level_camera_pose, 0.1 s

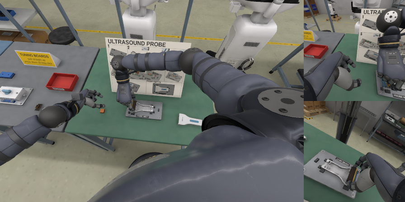R -97 607 313, 21 98 -2, -10 0 -100, 29, tips 14 17 124, 15 77 125, 6 45 63, -10 43 56, -22 42 51. L -243 540 298, 54 82 21, 37 0 -93, 24, tips 15 -20 125, 15 -74 125, 6 -43 74, -10 -40 66, -22 -39 60. Base. Head -28 61. Camera 666, 0 88 48, 100 0 0
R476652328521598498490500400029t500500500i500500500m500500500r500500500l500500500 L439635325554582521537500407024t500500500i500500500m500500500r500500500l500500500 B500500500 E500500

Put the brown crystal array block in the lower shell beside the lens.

R475653328522598498490500400014t501515498i502485498r500499500l501499501 Li500499499m500500501r500500501l501500500
